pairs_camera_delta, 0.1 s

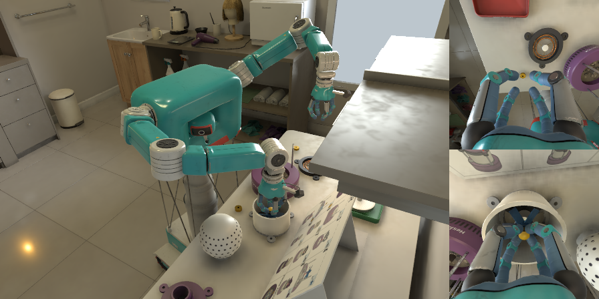R 149 189 1001, 6 83 55, -99 13 -8, 12, tips 0 -11 123, 11 0 123, 0 14 124, -14 0 124. L 374 -133 1231, 6 84 54, 15 53 -84, 29, tips 0 21 123, 21 0 123, 0 -21 123, -21 0 123. Base. Camera 783, -6 -83 -55

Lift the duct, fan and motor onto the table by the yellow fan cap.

R: position x=+1 y=+3 z=+1 rotation rx=+0.7 ry=-0.5 rz=+0.7 grip=-11 thumb thumb_x=-1 thumb_y=+9 thumb_z=-5 index index_x=-15 index_y=+4 index_z=-8 middle middle_x=-3 middle_y=-21 middle_z=-12 ring ring_x=+21 ring_y=+3 ring_z=-13 | L: position x=+0 y=+0 z=+0 grip=-1 thumb thumb_x=+0 thumb_y=+0 thumb_z=+0 index index_x=+0 index_y=+0 index_z=+0 middle middle_x=+0 middle_y=+0 middle_z=+0 ring ring_x=+0 ring_y=+0 ring_z=+0 | base forward=+0 left=+0 turn_left=+0.0
